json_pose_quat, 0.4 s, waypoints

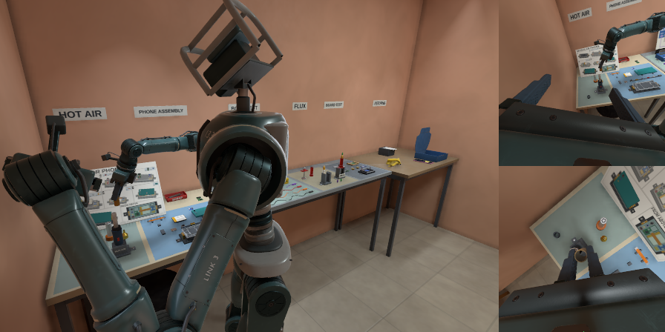R 514 -254 243, 41 0 -91, 1 -100 0, 20. L 422 175 474, 44 -86 -25, -85 -31 -43, 110. Base. Camera 92 691 637, -11 -95 -29, -99 12 0
{"right": {"position": [0.514, -0.254, 0.243], "rotation": [0.000, 0.977, 0.007, 0.212], "gripper": 0.020}, "left": {"position": [0.422, 0.175, 0.474], "rotation": [0.194, 0.564, -0.555, 0.579], "gripper": 0.110}, "base": [0.000, 0.000, 0.000]}

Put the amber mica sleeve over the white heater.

{"right": {"position": [0.521, -0.228, 0.231], "rotation": [0.000, 0.977, 0.008, 0.212], "gripper": 0.017}}
